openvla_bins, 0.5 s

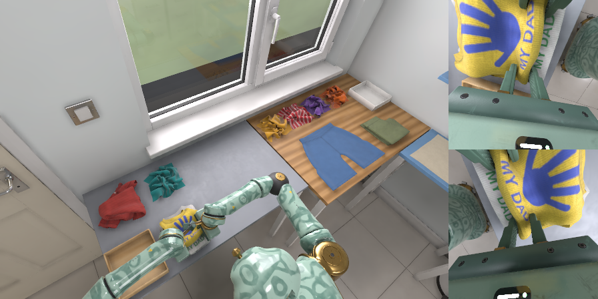R -92 331 986, -28 53 80, -52 -78 34, 25. L -173 379 947, -3 41 91, 57 76 -32, 25. Base. Camera 1049, 5 -61 -79

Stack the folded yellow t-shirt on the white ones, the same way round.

125 123 130 131 128 130 29 125 123 129 131 127 128 28 128 128 128
